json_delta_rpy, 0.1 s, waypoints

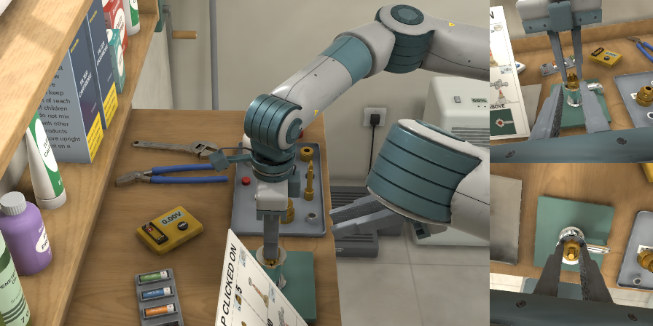R 677 62 954, 0 0 -100, 16 -99 0, 24. L 566 45 1010, 90 14 -42, 16 -99 0, 26. Base. Camera 554 853 1775, 16 -76 -62, -98 -20 -1

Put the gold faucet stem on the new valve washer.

{"right": {"position": {"x": -3.8, "y": -31.4, "z": 30.0}, "rotation": {"roll": 0.0, "pitch": -0.1, "yaw": -0.5}}, "left": {"position": {"x": 0.1, "y": -0.7, "z": 0.1}}, "base": {"forward": -0.1, "left": 0.7, "turn_left": 0.0}}
